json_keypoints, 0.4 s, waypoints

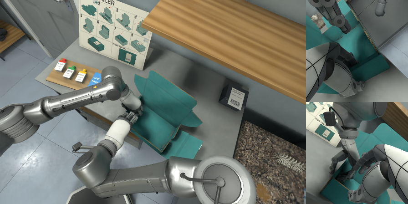R 587 -40 125, 38 -8 -92, 90 -18 39, 50, tips 13 18 134, 25 85 136, 6 84 135, -11 84 131. L 681 -26 31, 5 7 -100, 23 97 8, 21, tips 16 -35 133, 24 -71 135, 7 -72 135, -11 -73 132. Base. Camera 452 -132 738, 41 2 -91, 31 -94 12
{"right": {"points": [540.6, -30.4, 235.2, 555.0, -34.3, 111.1, 618.1, -46.6, 138.5], "thumb": [13.3, 18.1, 133.7], "index": [24.6, 84.8, 135.8], "middle": [6.3, 83.6, 135.3], "ring": [-11.3, 84.2, 131.0]}, "left": {"points": [676.0, -35.1, 150.3, 686.2, -6.6, 32.4, 676.7, -46.0, 29.1], "thumb": [16.0, -34.6, 133.0], "index": [24.4, -70.6, 134.6], "middle": [7.1, -72.2, 134.9], "ring": [-10.9, -73.2, 131.8]}, "base": [0.0, 0.0, 0.000]}

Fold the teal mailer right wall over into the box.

{"right": {"points": [543.1, -124.2, 257.4, 550.8, -124.1, 132.6, 615.4, -110.6, 156.3], "thumb": [12.8, 18.0, 133.6], "index": [24.8, 84.1, 135.9], "middle": [6.3, 83.7, 135.3], "ring": [-11.3, 83.8, 131.0]}, "left": {"points": [677.3, -40.8, 149.7, 691.0, 3.2, 32.2, 670.7, -72.5, 27.7], "thumb": [12.3, -12.6, 133.8], "index": [24.5, -90.9, 135.4], "middle": [6.4, -89.6, 135.5], "ring": [-11.0, -90.4, 130.9]}, "base": [0.1, 0.0, 0.001]}
